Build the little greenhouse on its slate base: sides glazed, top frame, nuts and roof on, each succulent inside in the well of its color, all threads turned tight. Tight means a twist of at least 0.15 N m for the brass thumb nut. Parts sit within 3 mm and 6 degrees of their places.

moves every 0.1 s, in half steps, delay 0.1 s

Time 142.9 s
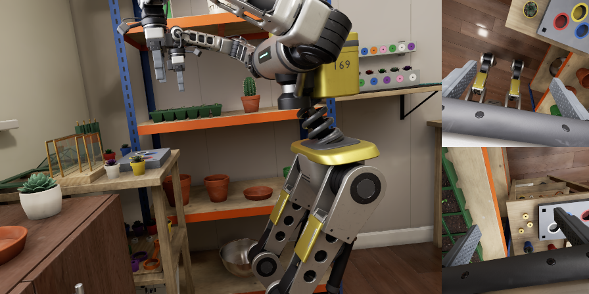C510 R463496553500600500514500401110e526456584 L462490460500600500487500599110e494444395

hold
B496500505
B486500518
B472499535
R504498497 B460498550
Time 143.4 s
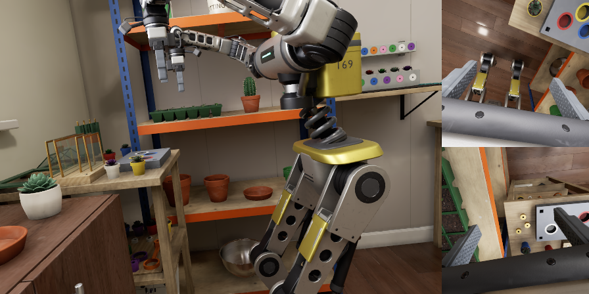C510 R463497550500600500517500401110e526456584 L466491457500600500483500599110e498444394

R502498498 L504498497 B452498560
B448497565
B449497565
B454497559
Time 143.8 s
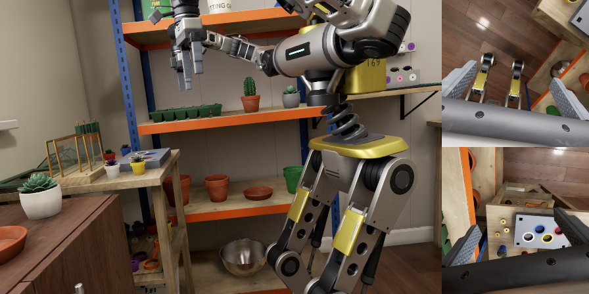C510 R469496536500600500532500405110e525455580 L486491445500600500468500595110e530444388

B462498548
B474499534
L498500502 B487500517
R498502500 B498500511
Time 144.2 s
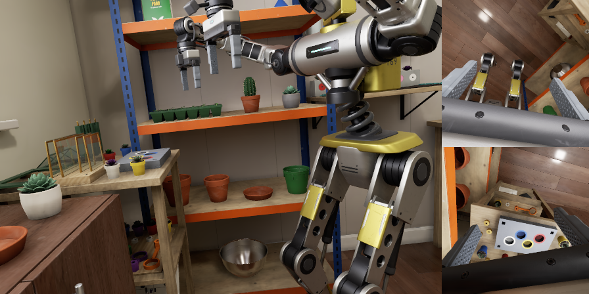C510 R476496524500600500547500412110e524455576 L508490437500600500453500588110e558444387

R498502502 L496502501 B502500521
R498500500 B501500539
B500500552
R502498498 B499500554
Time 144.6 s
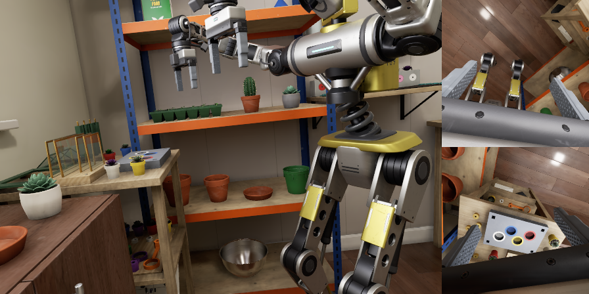C510 R472496514500600500554500416110e518456571 L510490429500600500446500584110e564444385

B499500547
B500500532
B502500514
R500502502 B511500508
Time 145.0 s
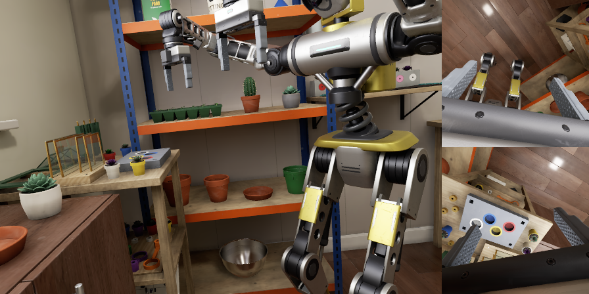C510 R468496498500600500564500423110e505455559 L517490418500600500436500577110e577444381

B525500515
B537501523
R495502495 B540501524
B531501518
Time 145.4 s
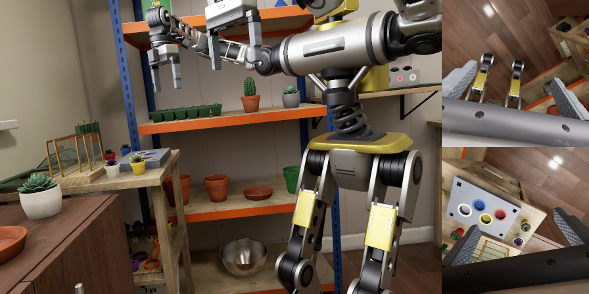C510 R461496487500600500567500426110e495456548 L512490409500600500433500574110e574444374

B514500509
hold
hold
L500500502
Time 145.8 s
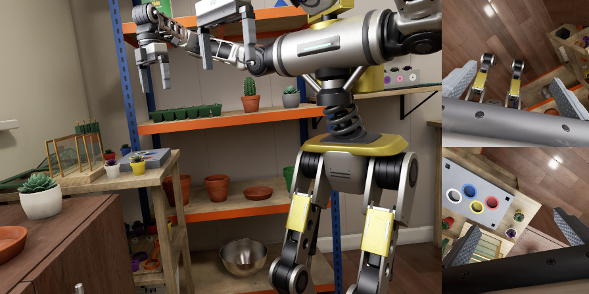C510 R454496476500600500570500428110e486456539 L508491400500600500431500572110e572444368

hold
R500500500
hold
hold
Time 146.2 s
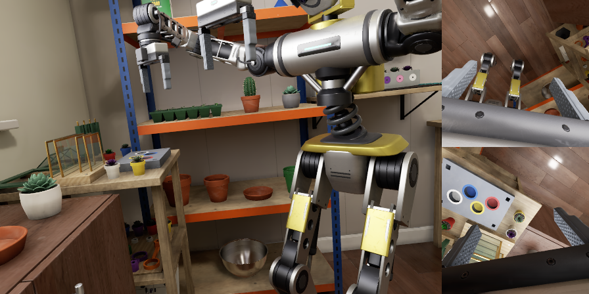C510 R454496477500600500569500428110e486456540 L508490401500600500431500572110e572444368

hold
R513530502492508500485
R525560505482514499500
R531572504477514498478
R533570500479514498500e502682508
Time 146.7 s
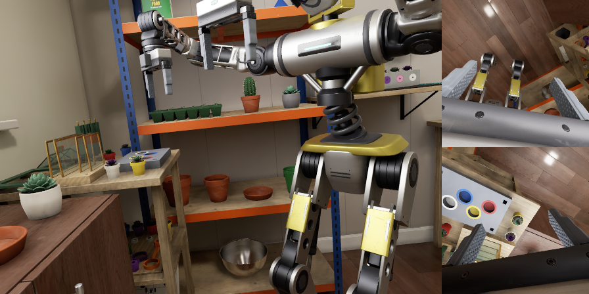C510 R456501477500600496567497425095e486468544 L508491401500600500431500572110e572444368

R533568500481514498486e520654498
R536574507483516497500e547630509
R541584510481518498485e571608521
R545590512481518498500e592584533
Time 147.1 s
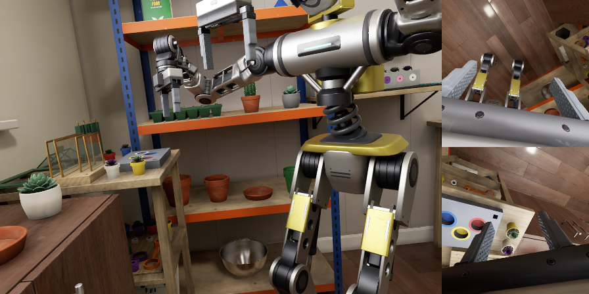C510 R463516477500598480558484420066e490503545 L508490401500600500431500572110e572444368

R547590513483518497485e604558541
R548588515485518497500e611548536
R548588517487516496486e618552520
R550588517489514496500e622548507
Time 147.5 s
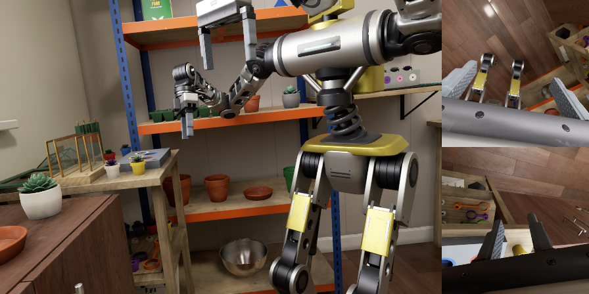C510 R474538481498594466545470416036e512518553 L508491401500600500431500572110e572444368

R552588516491514496487
R552588518493514497500
R553586522495512497492
R554586524497512494500
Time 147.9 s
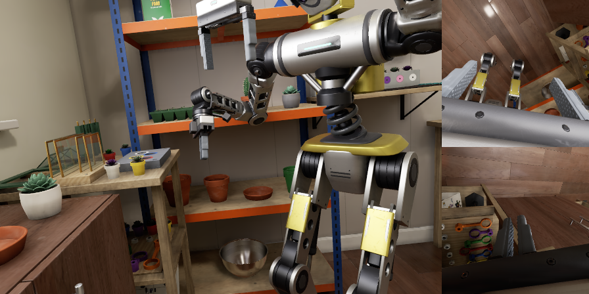C510 R484554484496591460535463414008e539526553 L508490401500600500431500572110e572444368

R556586524501512494500
R556584526503510495500e586492481
R558584527503510495500e579490479
R558582527505510493500e567488479
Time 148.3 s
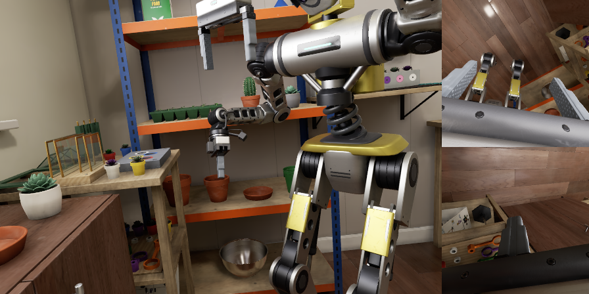C510 R497576490495591459526462411000e561525551 L508491401500600500431500572110e572444368

R559582529507508493500e555488479
R561582531509506492500e547490481
R563580533513506491500e541492480
R561578533515506493500e535496479
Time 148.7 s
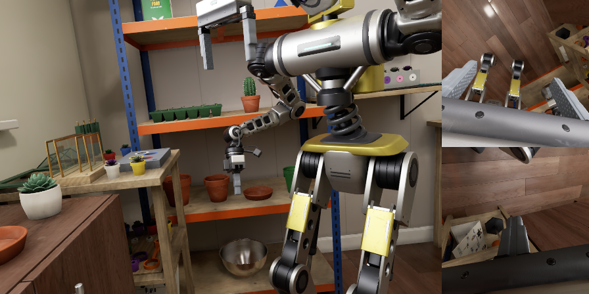C510 R510594496498593464518465408000e574522546 L508491401500600500431500572110e572444368

R563580533515506493500e519492492
R564578535517506491500e495486515
R564576538518504490500e477486527
R567576540520502490500e479496518
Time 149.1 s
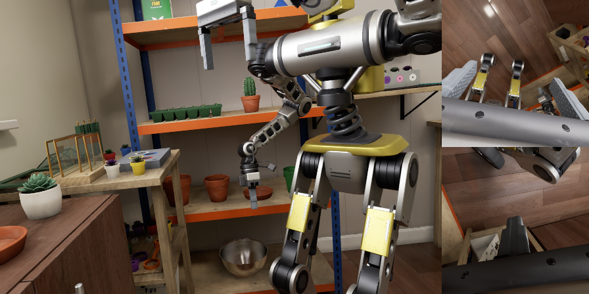C510 R524611503502597474512474404000e578520545 L508490401500600500431500572110e572444368

R567574540520502490500e483508505
R566574538522502488500e495520487
R567572540524502487500e495526483
R550552529518502490500e490520490
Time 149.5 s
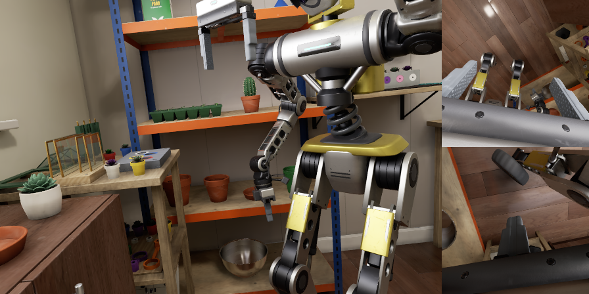C510 R539628512510599490509489401000e574522546 L508490401500600500431500572110e572444368

R523522514e492508500
hold
hold
hold
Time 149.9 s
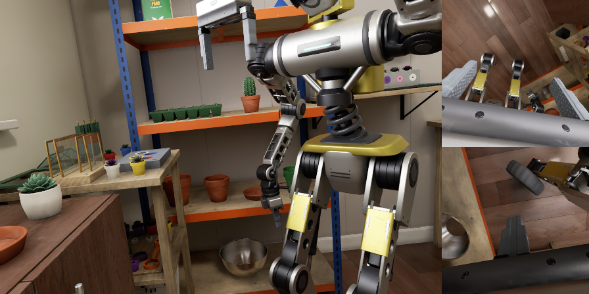C510 R545635516514599498508497400000e573524545 L508491401500600500431500572110e572444368

B500500498
B502500493
B504500485
B506500478
R500500502 B508500470
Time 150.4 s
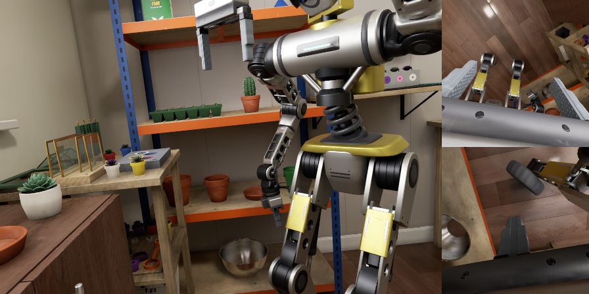C510 R546635516514599498505497400000e574524545 L506490402500600500432500574110e569444368

B510500464
L498500500 B512499457
B514499451
B516499445
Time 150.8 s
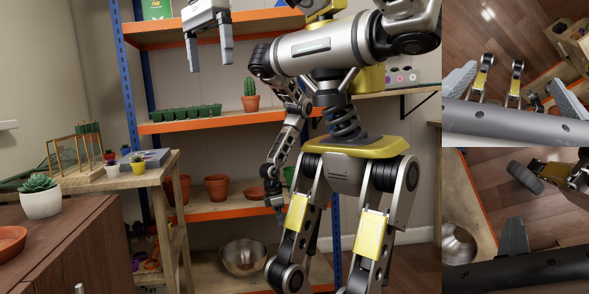C510 R549635518514599496495497400000e580524543 L497490409500600500440500580110e556444368

B517499440
L500500500 B518499435
L500500502 B519499430
B520499426
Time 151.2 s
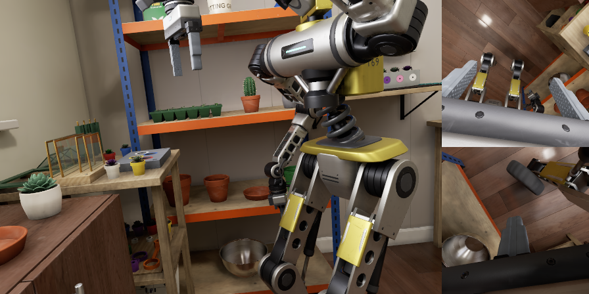C510 R554635520513599494477497403000e589524539 L483490421500600500456500590110e533444371

B522499423
B522498421
B523498419
L500500502 B523498417
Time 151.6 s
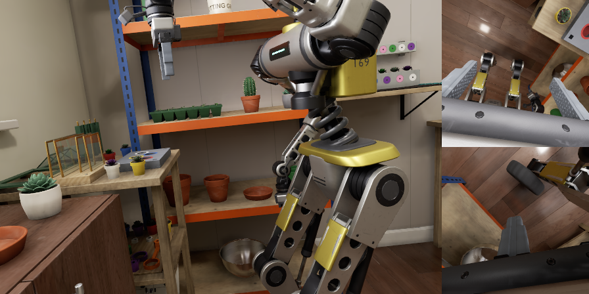C510 R559635520511599491458497409000e599524531 L470490438500600500475500597110e506444380

B523498416
B523498417
B523498418
B523499419
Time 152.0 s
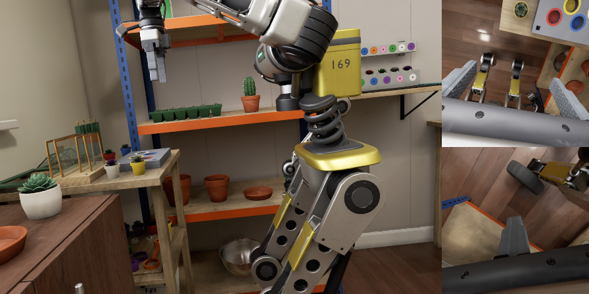C510 R566635520509599489436497423000e607524520 L460490463500600500500500600110e479444398

B522499420
B521498423
B520498427
B519499431
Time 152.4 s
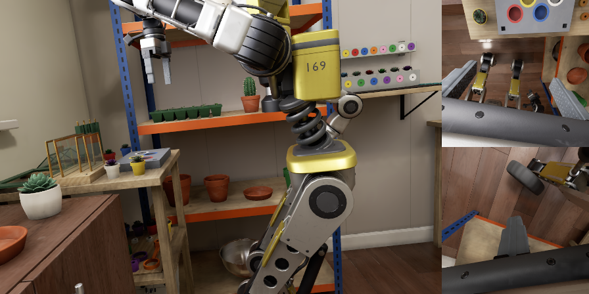C510 R573635517506599487419497441000e613524507 L455490488500600500525500597110e459444420

B518499435
B517499439
B516499445
B514500451
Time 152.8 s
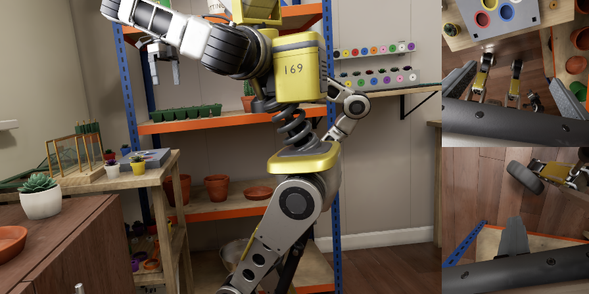C510 R578635513502599486408497461000e615524497 L458490512500600500546500589110e447444441

B512500457
L500500498 B510500464
B508499471
B506499478
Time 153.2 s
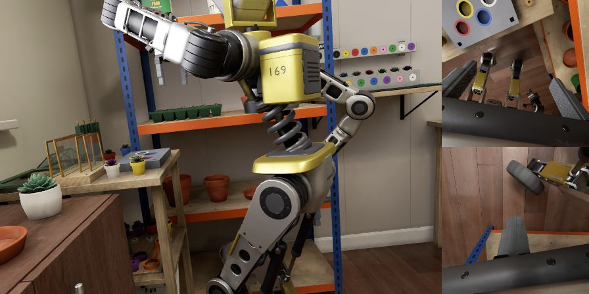C510 R581635511500599486404497474000e615524489 L461490526500600500558500582110e441444457

L500500500 B504500485
R498500500 L498500498 B502500493
L498500498
hold
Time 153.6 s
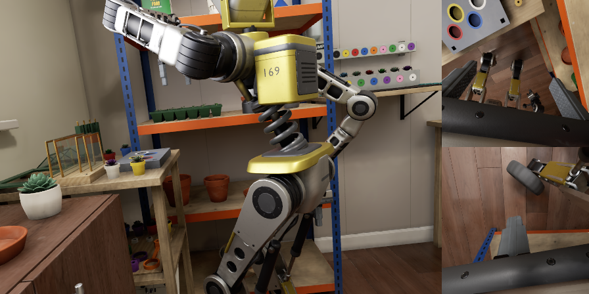C510 R582635510500599486402497478000e615524487 L463491530500600500561500579110e439444463

hold
hold
L492514477500500500496
L483530452500502500489
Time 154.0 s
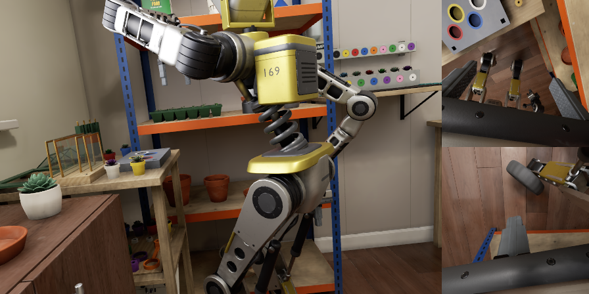C510 R582635510500599486402497478000e615524487 L462491530500600500561500579109e439444463

L473542432
L469550423500504500494
L468554417
L468554417500504500493e462524418
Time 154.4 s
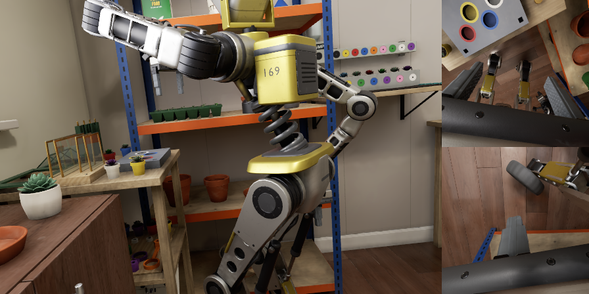C510 R582635510500599486402497478000e615524487 L456501515500600500563500577093e430448450

L465554415e470524416
L465552415498504500493e473528415
L468552417e477534415
L468554417500504500493e485536413
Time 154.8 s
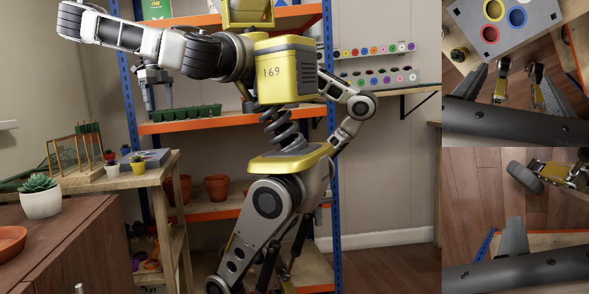C510 R582635510500599486402497478000e615524487 L450511498500600500565500576079e422454432

L467554415500504500500
L467554415498504500494
L468554417
L468554419500504500495
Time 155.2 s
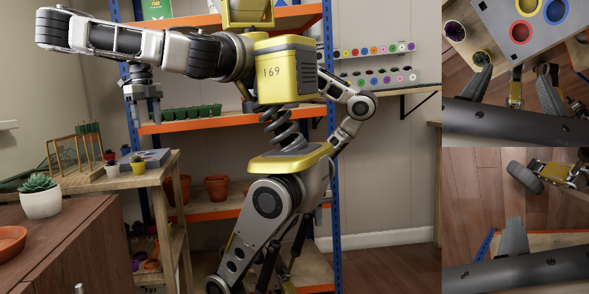C510 R582635510500599486402497478000e615524487 L442524478500600500567500574066e420462411

L471558422
L475560434498502500500
L484558460498502500500
L493550483e504514489
